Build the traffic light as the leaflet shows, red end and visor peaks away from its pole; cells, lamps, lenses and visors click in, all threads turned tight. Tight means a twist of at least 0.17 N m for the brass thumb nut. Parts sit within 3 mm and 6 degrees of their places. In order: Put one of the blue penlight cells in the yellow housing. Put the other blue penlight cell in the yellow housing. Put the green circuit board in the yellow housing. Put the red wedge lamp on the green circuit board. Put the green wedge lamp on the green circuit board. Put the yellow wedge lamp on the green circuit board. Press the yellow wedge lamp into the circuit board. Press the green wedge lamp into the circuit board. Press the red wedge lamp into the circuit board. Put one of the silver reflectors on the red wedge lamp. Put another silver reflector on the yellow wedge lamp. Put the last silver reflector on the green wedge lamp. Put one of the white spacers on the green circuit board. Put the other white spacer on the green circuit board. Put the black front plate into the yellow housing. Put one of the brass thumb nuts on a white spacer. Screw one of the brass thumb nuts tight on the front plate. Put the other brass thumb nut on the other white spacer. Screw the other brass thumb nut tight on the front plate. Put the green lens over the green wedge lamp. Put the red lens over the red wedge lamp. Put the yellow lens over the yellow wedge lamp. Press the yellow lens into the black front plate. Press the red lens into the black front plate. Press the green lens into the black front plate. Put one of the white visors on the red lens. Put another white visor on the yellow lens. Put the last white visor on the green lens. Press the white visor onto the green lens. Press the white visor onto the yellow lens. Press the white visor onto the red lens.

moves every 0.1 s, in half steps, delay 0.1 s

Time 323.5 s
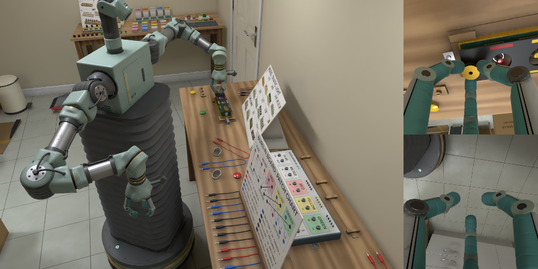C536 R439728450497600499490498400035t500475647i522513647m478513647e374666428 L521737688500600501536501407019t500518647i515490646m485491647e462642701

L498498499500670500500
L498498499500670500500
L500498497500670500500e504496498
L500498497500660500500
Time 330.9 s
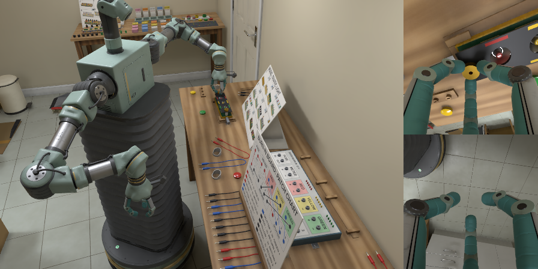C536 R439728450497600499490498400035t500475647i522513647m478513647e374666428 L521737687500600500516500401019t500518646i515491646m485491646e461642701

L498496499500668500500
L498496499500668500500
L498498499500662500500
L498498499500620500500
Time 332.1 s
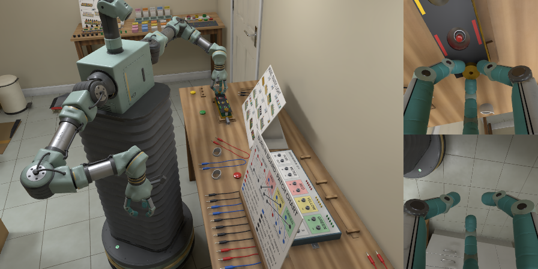C536 R439728450497600499490498400035t500475647i522513647m478513647e374666428 L521737687500600500405500468020t500519646i515491646m485491646e462641701

L497496498500458500500t500502500i502499500m498499500
L498496499500422500500t500503500i503499500m498498500
L497496500500384500500i502499500
L497496500500354500500m499500500
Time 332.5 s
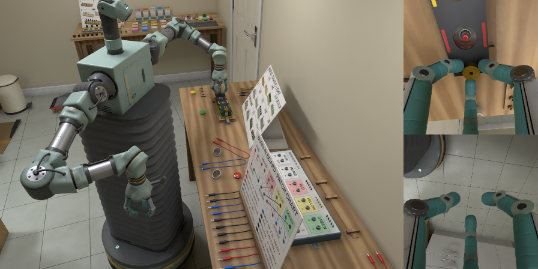C536 R439728450497600499490498400035t500475647i522513647m478513647e374667428 L521737687500600500416500446026t500521646i518490646m482489646e462642701

Re500502503 L497496500500340500500e497506500
L497498500500334500500t500501500i502499500m499500500
L497496500500332500500m498499500
L497498500500332500500i502499500
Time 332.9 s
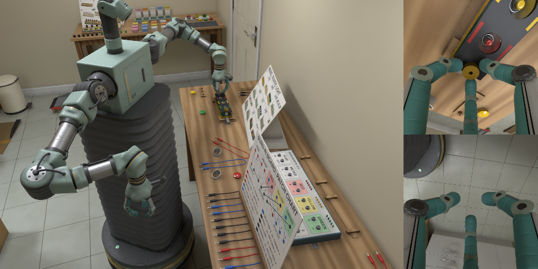C536 R439728450497600499490498400035t500475647i522513647m478513647e374666428 L521737687500600500482500402028t500523646i519489646m481489646e461642701

L497498500502332501500t500501500e500508497
L498498499500332500500
L498498499500332500500
L497498500500330500500
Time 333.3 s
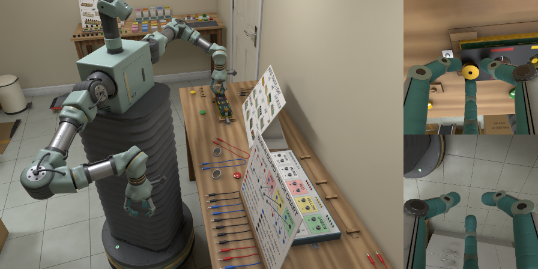C536 R439728450497600499490498400035t500475647i522513647m478513647e374667428 L521737687500600500563500423031t500524646i521488646m480488646e461643701

L497496500500330500500e496508499
L497496500500330500500
L498496499500332500500
L498498499500332500500
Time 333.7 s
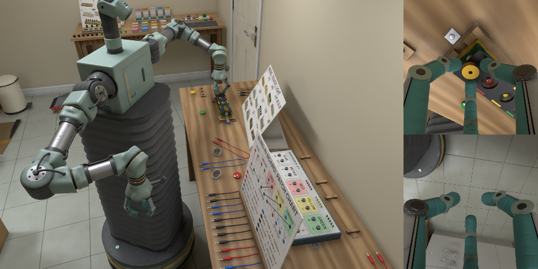C536 R439728450497600499490498400035t500475647i522513647m478513647e374667428 L521737687500600500600500500031t500524646i521488646m480488646e461644702

L498498499500332500500
L498498499500332500500e498508499
L497496500500332500500
L497496500500332500500
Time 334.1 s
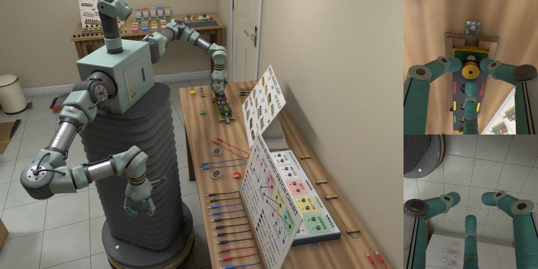C536 R439728450497600499490498400035t500475647i522513647m478513647e374667428 L521737687500600500565500576031t500524646i521488646m480488646e460644702

L497496500500332500500e494508501
L498498499500332500500
L498498499500332500500
L498498499500332500500e498514499
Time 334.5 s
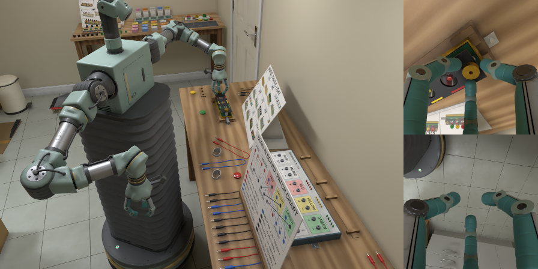C536 R439728450497600499490498400035t500475647i522513647m478513647e374667428 L521737687500600500483500599031t500524646i521488646m480488646e459646702

L497498500500332500500
L497496500500330500500
L497496500500338500500
L498496499500380500500
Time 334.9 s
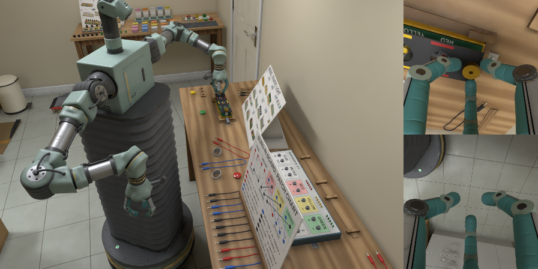C536 R439728450497600499490498400035t500475647i522513647m478513647e374666428 L521737687500600500413500550031t500524646i521488646m480488646e459647702

L498498499500428500500
hold
hold
hold
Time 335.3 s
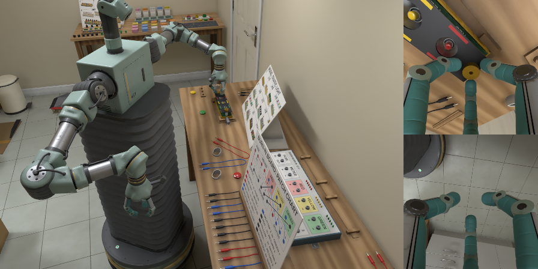C536 R439728450497600499490498400035t500475647i522513647m478513647e374667428 L521737687500600500401500511031t500524646i521488646m480488646e459647702

hold
L497496500498504499500t500497500i497502500m503502500
L497498500498510499500i496502500e494506501
L497498500498522499500t500496500i496502500m504502500
L497498500500540500500t500496500i496502500m504502500
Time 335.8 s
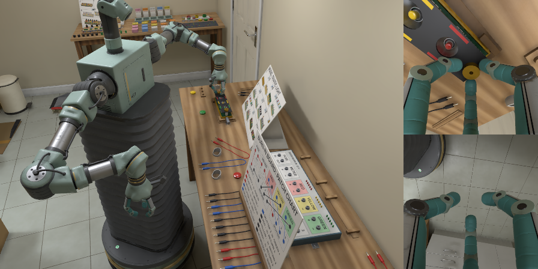C536 R439728450497600499490498400035t500475647i522513647m478513647e374667428 L521737687500600500401500512026t500521646i519490646m482489646e458648702

L497498500500578500500i496502500m504502500
L497498500500616500500t500501500i496502500m499500500
L498498499500646500500t500498499i497503498m504502498e506490499
Re504496498 L498498499500660500500t500495498i493505496m509504496
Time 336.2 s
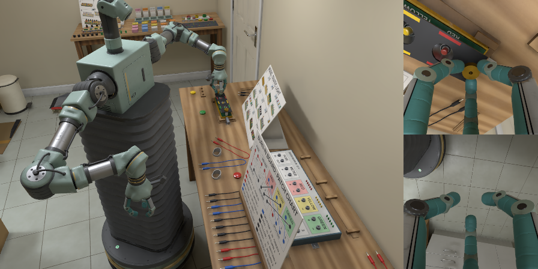C536 R439728450497600499490498400035t500475647i522513647m478513647e374667428 L521737687500600499409500542022t500519646i515490647m483491647e459647702

L499498502501666498500t500494498i494506496
L499498502500668500500t500493497i494506496
L499498502500670500500t500492497i493506496m509504496e507492498
L498498499500670500500i491507495m510505495
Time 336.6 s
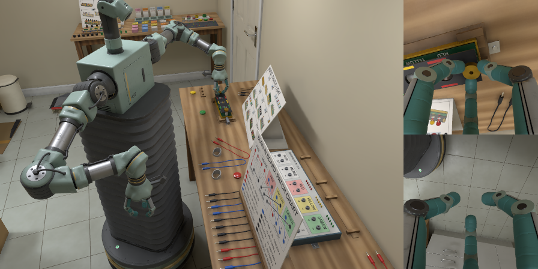C536 R439728450497600499490498400035t500475647i522513647m478513647e374666428 L521737687500600499471500596020t500519646i515491646m484491646e459646702

L498496499500668500500t500492497
L498496499498668499500
L498496499500668500500e504494498
L498498499500670500500
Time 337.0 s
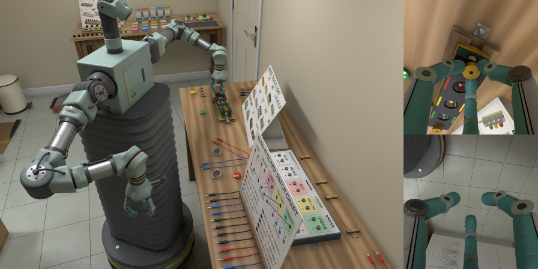C536 R439728450497600499490498400035t500475647i522513647m478513647e374666428 L521737687499600500555501584019t500519646i515491646m485491646e461645702

L498498499500670500500
L498498499500670500500
L498496499498668499500e501498498
L498496499498668499500
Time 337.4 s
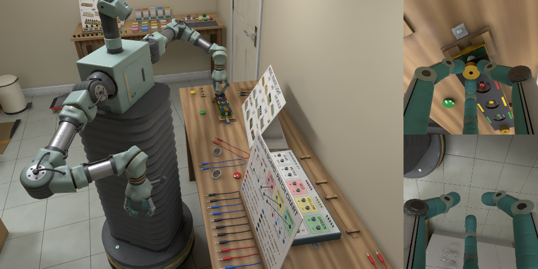C536 R439728450497600499490498400035t500475647i522513647m478513647e374666428 L521737688499600500599501511019t500518646i515491646m485491646e461644701

L498496499498668499500
L498498499500668500500
L498498499501670498500
L498498499501670498500e504496498
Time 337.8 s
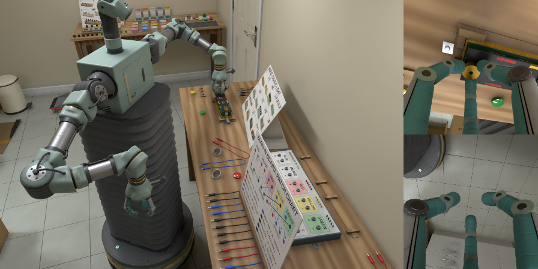C536 R439728450497600499490498400035t500475647i522513647m478513647e374666428 L521737688499600500573501431019t500518646i515491646m485491646e461643701

L498498499500670500500i491508495
L498496499500668500500
L498498499500668500500e502498497
L498498499500668500500
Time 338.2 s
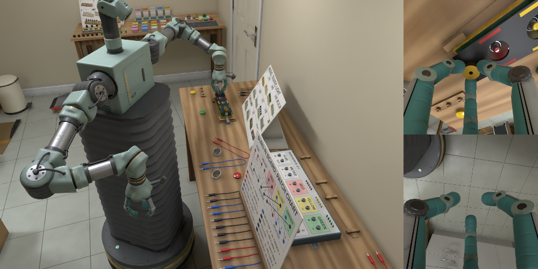C536 R439728450497600499490498400035t500475647i522513647m478513647e374666428 L521737688500600501494501400019t500518646i515491646m485491646e462642701

L498498499500668500500
L498498499500662500500e501498498
L498498499500620500500
L497498498500574500500
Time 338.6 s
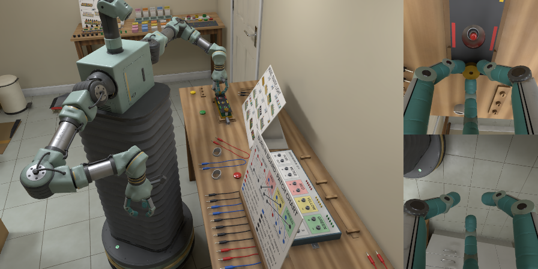C536 R439728450497600499490498400035t500475647i522513647m478513647e374666428 L521737688501600500420501440019t500518646i515491646m485491646e462641701

hold
hold
hold
hold
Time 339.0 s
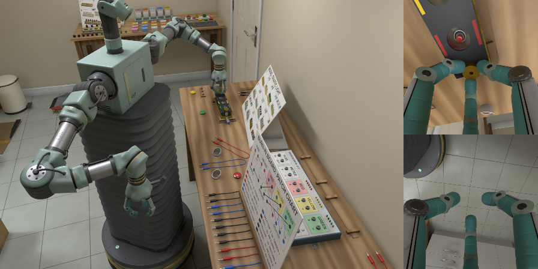C536 R439728450497600499490498400035t500475647i522513647m478513647e374666428 L521737687501600500405501469019t500518646i515491646m485491646e462642701

L498496499500496500500t500494497i494506496m507505497
L498496499500490500500t500498499i498502499m502502499
L498494499500476500500t500501500i501500500m499500500
L497494500500458500500t500502500i502499500m498499500
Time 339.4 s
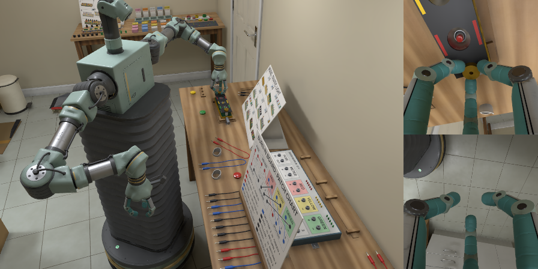C536 R439728450497600499490498400035t500475647i522513647m478513647e374666428 L521737687500600500406500467021t500519646i515491646m484491646e462642701

L497496500500422500500t500503500i503498500m497498500
L497496500500386500500t500503500i503498500
Re502502501 L497498500500358500500i503498500m498499500e500508500
L498496499500344500500m498499500
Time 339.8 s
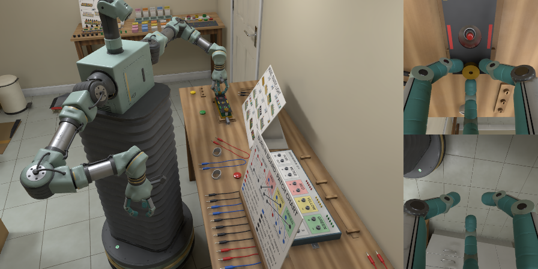C536 R439728450497600499490498400035t500475647i522513647m478513647e374666428 L521737687500600500426500432027t500522646i518489646m481489646e462641701

L498496499500338500500t500501500i502499500
L497496500500336500500
L497498500500336500500e498506499
L497498500500336500500
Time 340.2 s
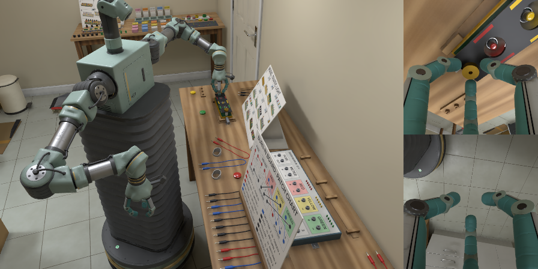C536 R439728450497600499490498400035t500475647i522513647m478513647e374666428 L521737687500600500501500400031t500524646i521488646m480488646e461642701

L497498500500336500500
L497498500500336500500
Re502502501 L497498500500334500500e497508500
L498496499500334500500
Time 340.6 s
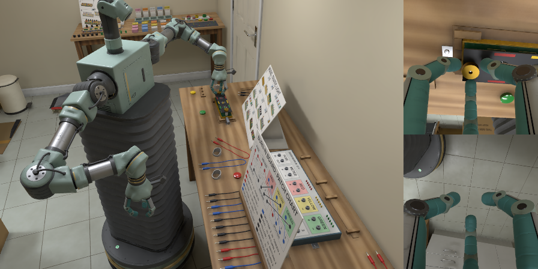C536 R439728450497600499490498400035t500475647i522513647m478513647e374666428 L521737687500600500576500435031t500524646i521488646m480488646e461643701

L498496499500334500500
L498496499500336500500
L497498500500336500500e498510499
L497498500500336500500
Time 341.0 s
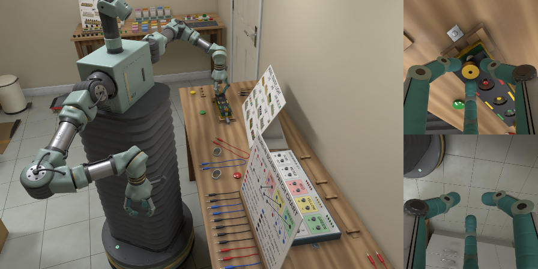C536 R439728450497600499490498400035t500475647i522513647m478513647e374666428 L521737687500600500599500514031t500524646i521488646m480488646e461644702

L497498500500336500500
L497498500500336500500
L498498499500336500500e498510499
L498496499500334500500
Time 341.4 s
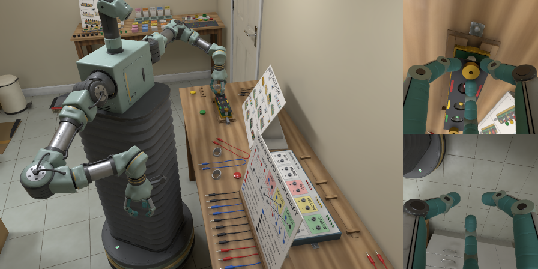C536 R439728450497600499490498400035t500475647i522513647m478513647e374666428 L521737687500600500554500584031t500524646i521488646m480488646e460645702

L498496499500334500500
L498496499500336500500
L498498499500336500500e501510498
L498498499500336500500
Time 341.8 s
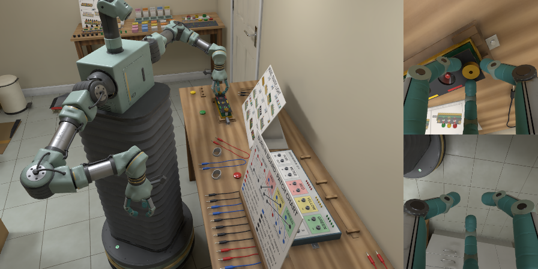C536 R439728450497600499490498400035t500475647i522513647m478513647e374666428 L521737687500600500472500596031t500524646i521488646m480488646e459646702

L497498500500336500500
L497496500500342500500
L497496500500382500500
Le497506500
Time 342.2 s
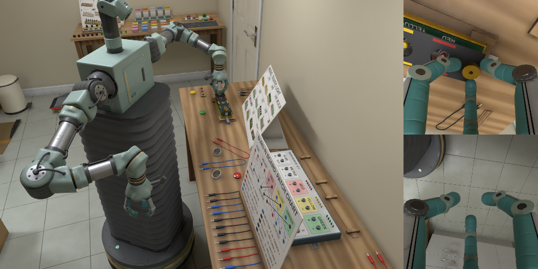C536 R439728450497600499490498400035t500475647i522513647m478513647e374666428 L521737687500600500410500543031t500524646i521488646m480488646e459647702

hold
hold
hold
hold
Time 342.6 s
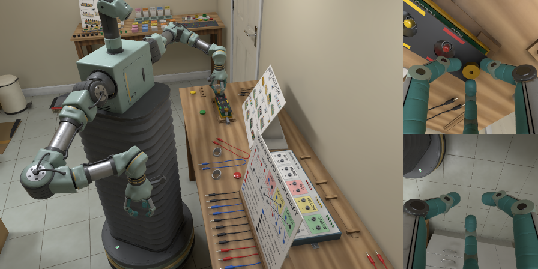C536 R439728450497600499490498400035t500475647i522513647m478513647e374666428 L521737687500600500403500524031t500524646i521488646m480488646e458648702

L497498500500502500500t500497500i497502500m503502500
L497500500500508500500t500496500i496502500m504502500
L497500500500522500500t500496500i496502500m504502500
L497500500500542500500t500496500i496502500m504502500
L498498499500578500500t500496500i496502500m504503500
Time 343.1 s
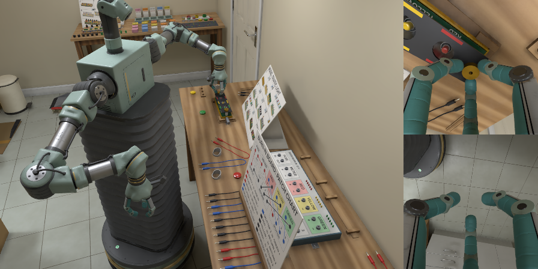C536 R439728450497600499490498400035t500475647i522513647m478513647e374666428 L521737687500600500404500529023t500520646i517490646m483490647e458648702

L498498499500614500500t500499500i499501500m501501500e506492499
L498498499500642500500t500497498i495504497m506503497
L498498499500656500500t500493497i491506495m511504495
L498498499500662500500t500492496i490507494m512505494e507494498
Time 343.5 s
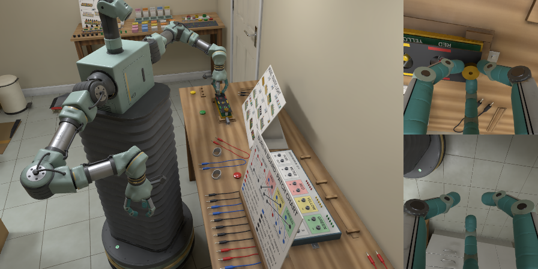C536 R439728450497600499490498400035t500475647i522513647m478513647e374666428 L520737687500600500434500576021t500518646i515490646m483492647e459647702

L498498499500664500500i491507495m512504494
L498496499500664500500
L498496499500666500500
L497496500500666500500e504498498
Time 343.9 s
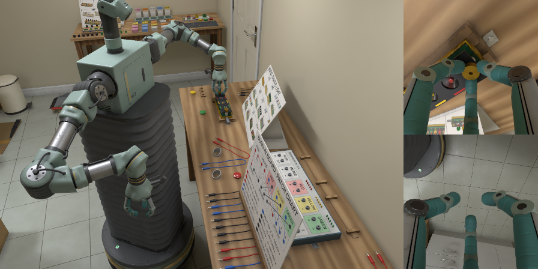C536 R439728450497600499490498400035t500475647i522513647m478513647e374666428 L521737687500600500513500599019t500518646i515491646m484492646e460646702

L497496500500666500500
L497496500500664500500
L497496500500664500500
L498496499498664499500
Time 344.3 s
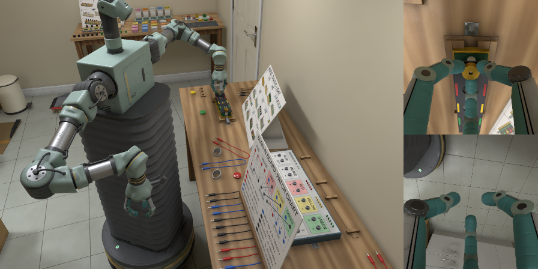C536 R439728450497600499490498400035t500475647i522513647m478513647e374666428 L521737687499600500584500555019t500518646i515491646m484492646e460645702

L498496499498664499500
L498496499498664499500e501498498
L498496499501664498500
L498496499501666498500
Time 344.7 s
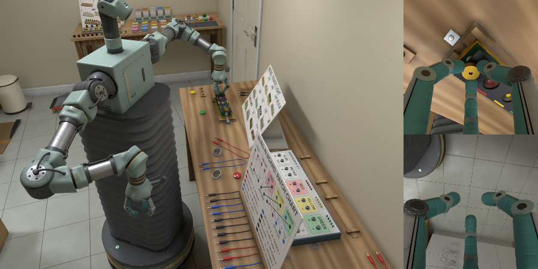C536 R439728450497600499490498400035t500475647i522513647m478513647e374666428 L521737687500600500596500473019t500518646i515491646m485492646e461643701

L496496499501666498500
L497496500500666500500t500496498i495505497m508501497
L497498500500664500500e502498497
L498498499500664500500
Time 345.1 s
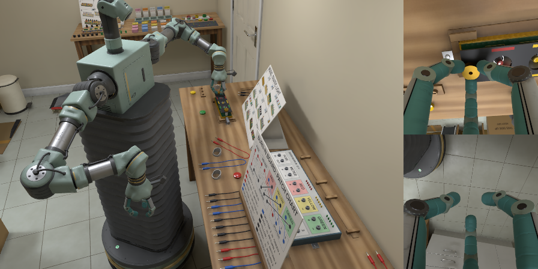C536 R439728450497600499490498400035t500475647i522513647m478513647e374666428 L521737687500600500543500410020t500518646i516491646m485492646e461643701

L498498499500664500500i494505497
L498498499500666500500
L498498499500666500500
L498498499500666500500t500495498i495509497m509499497e504498498
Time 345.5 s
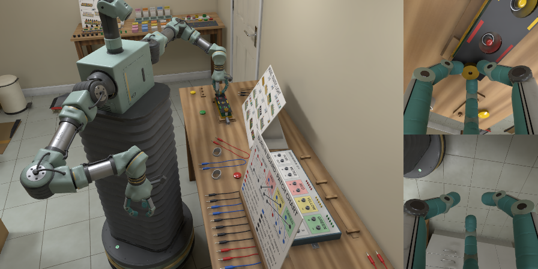C536 R439728450497600499490498400035t500475647i522513647m478513647e374666428 L520737688500600500460500408020t500518646i514488646m484493646e462642701

L497498498500658500500t500494498i496512496m509501496
L497498498500618500500t500495498i497511497m508499497
Lt500494498m510499497
L497498498500532500500t500493497i496513495m511499496
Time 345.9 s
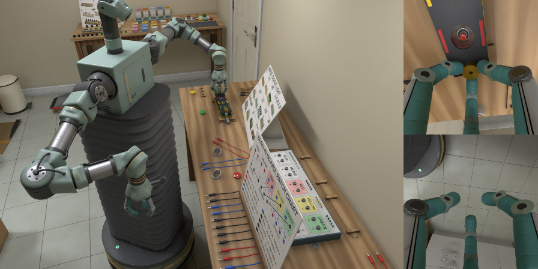C536 R439728450497600499490498400035t500475647i522513647m478513647e374666428 L521738688500600500408500460020t500519646i514489646m485492646e462642701

Lt500492497i494511495m511502495
Li492508495m512503495
L498496499i491506495m511504495
Lm510504495
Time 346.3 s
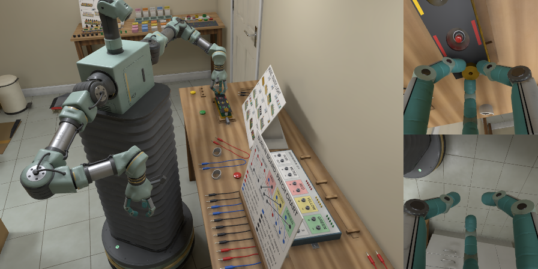C536 R439728450497600499490498400035t500475647i522513647m478513647e374666428 L520738687500600500405500468019t500518646i516493646m485490646e462642701

Lt500495498i493504497m508503497
Lt500498499i498502499m503501499
Lt500501500i501500500m499500500
Lt500502500i502499500m498499500
Lt500503500i503499500m498498500
Lt500504500i504498500m497498500
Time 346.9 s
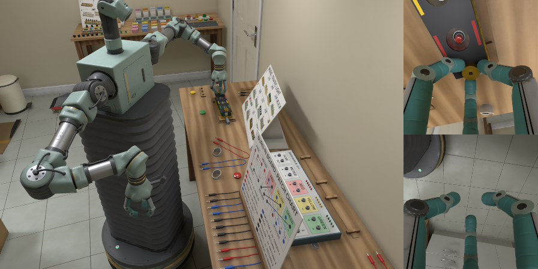C536 R439728450497600499490498400035t500475647i522513647m478513647e374666428 L520737687500600500405500468023t500520646i518492646m483490646e462641701

Lt500505500i504497500m495497500
Lt500504500i503496500
Lt500503500
Lm498500500
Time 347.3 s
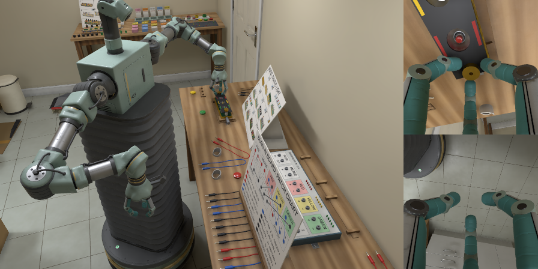C536 R439728450497600499490498400035t500475647i522513647m478513647e374666428 L521737687500600500405500468033t500525646i522489646m479487646e462641701

hold
hold
L497498500500494500500
L497498500500458500500
L497496500500418500500
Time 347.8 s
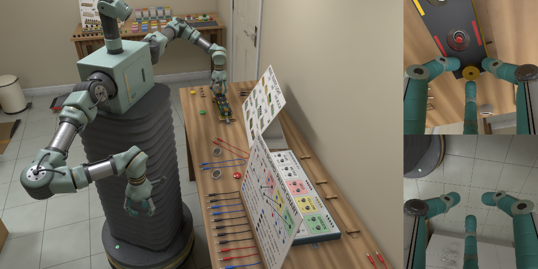C536 R439728450497600499490498400035t500475647i522513647m478513647e374666428 L521737687500600500405500467036t500526646i522487646m477487646e462641701

Re502500501 L497496500500384500500e497506500
L498496499500366500500
L498498499500360500500
L498498499500358500500
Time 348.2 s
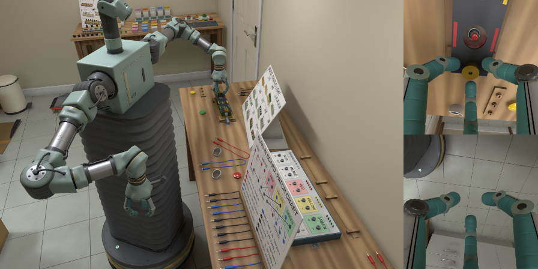C536 R439728450497600499490498400035t500475647i522513647m478513647e374666428 L520737687500600500438500422036t500526646i522487646m477487646e462642701

L497498500500356500500
L500496500500356500500e497508498
L497496500500356500500
L497498500500356500500
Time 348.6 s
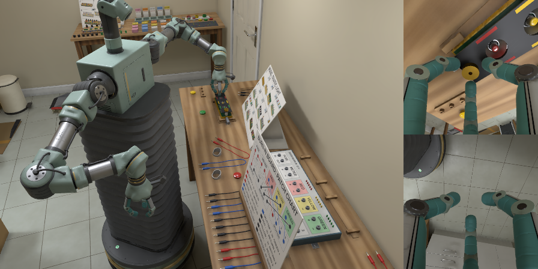C536 R439728450497600499490498400035t500475647i522513647m478513647e374666428 L520737687500600500507500400036t500526646i522487646m477487646e462642701

L497498500500356500500
L498498499501356498500
L498496499501356498500
L498496499500364500500e496506499
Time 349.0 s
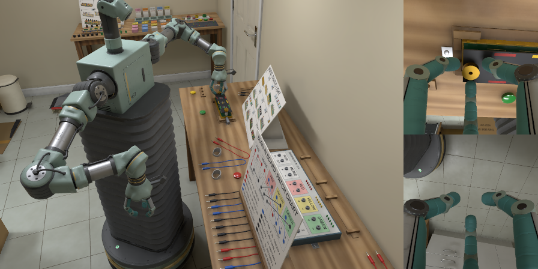C536 R439728450497600499490498400035t500475647i522513647m478513647e374666428 L520737687500600500573500432036t500526646i522487646m477487646e461643701

L497498500500398500500
L497498500
L497498500500472500500
hold
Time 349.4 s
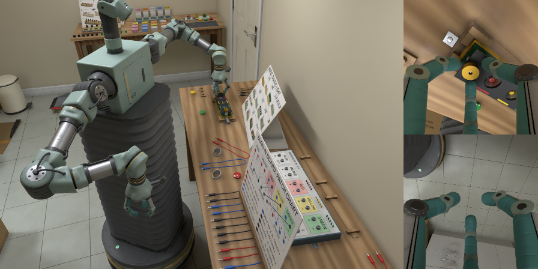C536 R439728450497600499490498400035t500475647i522513647m478513647e374666428 L520737687500600500597500477036t500526646i522487646m477487646e461644702

hold
hold
L500496500t500497500i497501500m503502500
Lt500496500m504502500
Lt500496500i497502500m504502500
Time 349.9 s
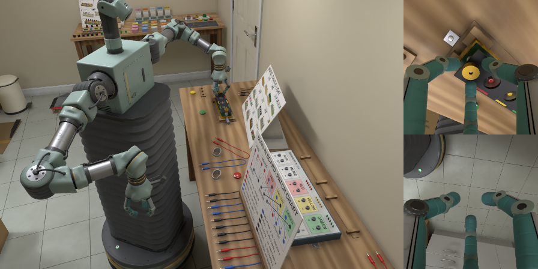C536 R439728450497600499490498400035t500475647i522513647m478513647e374666428 L520737687500600500598500480035t500526646i522488646m478487646e461644702

Lt500496500i497502500m504502500
L498496499t500496500i497502500m504502500
Lt500496500i497502500m504502500
Lt500496500i497502500m504503500
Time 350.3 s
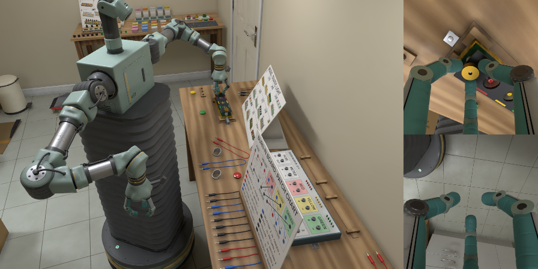C536 R439728450497600499490498400035t500475647i522513647m478513647e374666428 L521737687500600500598500480025t500520646i518490646m482490646e461644702

L498498499500506500500t500496501i496502501m499500500
L498498499500528500500t500499499i497501499m504502498
L498498499500554500500t500495497i492505495m510506495
L498498499500584500500t500493496i490506494m512507494
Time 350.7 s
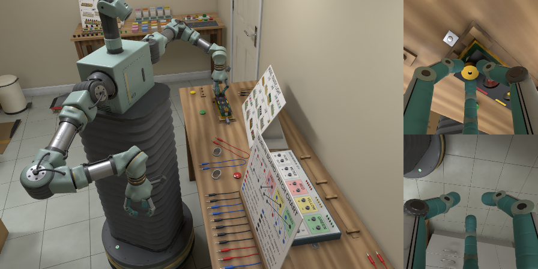C536 R439728450497600499490498400035t500475647i522513647m478513647e374666428 L521737687500600500597500477021t500518647i517490647m483490647e461644702

L498498499498602499500
L498496499498610499500i492507496m511504495
L498496499498606499500t500492496i492510495m514503494
L497496500501592498500t500491496i491513494m515501494e500502497
